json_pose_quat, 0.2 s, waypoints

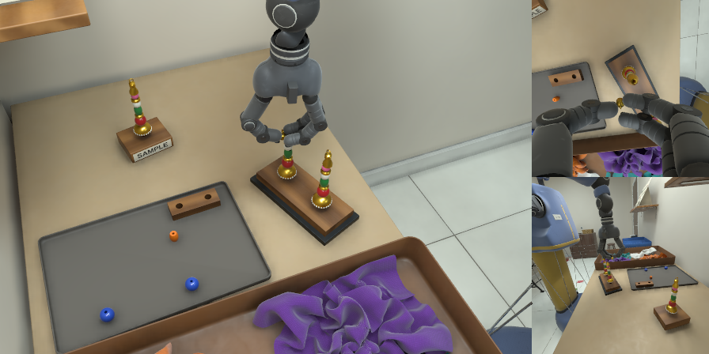R 686 -329 176, 2 1 -100, -100 -1 -2, 3, tips 0 -15 159, 15 12 161, -15 8 159. Base. Camera 807 324 820, -9 -66 -75, -99 13 1
{"arm": {"position": [0.686, -0.329, 0.176], "rotation": [0.012, -0.712, 0.702, -0.003], "gripper": 0.003, "thumb": [0.000, -0.015, 0.159], "index": [0.015, 0.012, 0.161], "middle": [-0.015, 0.008, 0.159]}, "base": [0.000, 0.000, 0.000]}

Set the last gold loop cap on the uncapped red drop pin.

{"arm": {"position": [0.669, -0.350, 0.190], "rotation": [0.005, -0.684, 0.730, -0.002], "gripper": 0.000, "thumb": [0.000, -0.012, 0.157], "index": [0.015, 0.009, 0.159]}}
